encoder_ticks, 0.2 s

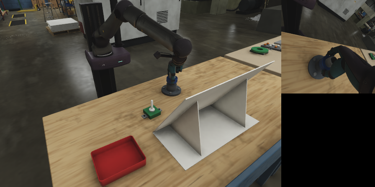R joints -16 58 7 52 21 96 -134, 542 249 938, 0 0 -100, -89 45 0, 51, tips 15 14 124, 25 79 126, 7 81 125, -10 43 56, -22 42 51. Torso joints 661. Base. Camera 1182 -214 1374, -76 33 -56, 42 91 -4
1862,2705,2133,2640,2283,3140,524,51,15,14,124,25,79,126,7,81,125,-10,43,56,-22,42,51,661,0,0,2048

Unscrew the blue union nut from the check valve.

1861,2707,2133,2636,2283,3140,524,37,15,16,124,25,79,126,7,80,125,-10,43,56,-22,42,51,661,0,0,2048
